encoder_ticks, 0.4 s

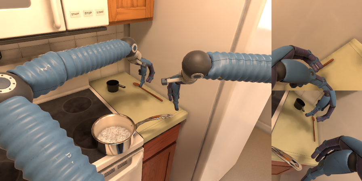R joints 126 7 -85 102 -98 88 -99, 575 245 209, 0 -3 -100, 97 25 -1, 51, tips 15 9 144, 23 75 142, 6 76 142, -10 77 137. L joints -21 127 36 98 128 -47 -10, 756 392 192, 3 -3 -100, -82 57 -5, 47, tips 15 -11 144, 24 -72 142, 6 -73 142, -9 -32 71. Torso joints 235. Camera -33 323 631, 84 12 -53, 15 -99 1
3481,2125,1085,3205,930,3052,927,51,15,9,144,23,75,142,6,76,142,-10,77,137,1811,3490,2453,3162,3501,1512,1932,47,15,-11,144,24,-72,142,6,-73,142,-9,-32,71,235

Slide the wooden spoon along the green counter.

3466,2101,1065,3194,907,3024,924,55,15,6,144,23,76,142,6,76,142,-10,78,137,1650,3538,2540,3034,3565,1529,1788,32,15,-17,144,24,-66,142,6,-66,142,-9,-32,71,235
